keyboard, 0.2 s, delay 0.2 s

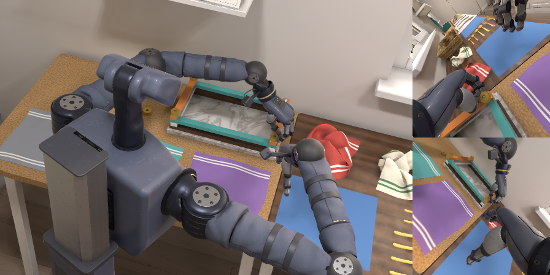R 312 1214 1144, 0 100 0, -4 0 100, 96, tips 15 -12 123, 21 106 124, 4 106 125, -13 107 122, -28 104 102. L 320 1276 1369, 0 100 0, -91 0 40, 0, tips 3 -51 114, 24 -59 124, 6 -57 123, -10 -43 56, -22 -42 51. Base. Camera 2144, 5 69 72, 100 -8 0

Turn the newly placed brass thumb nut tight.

L> s1 e2 thumb 0 -3 1 index 0 2 0 middle 0 2 0
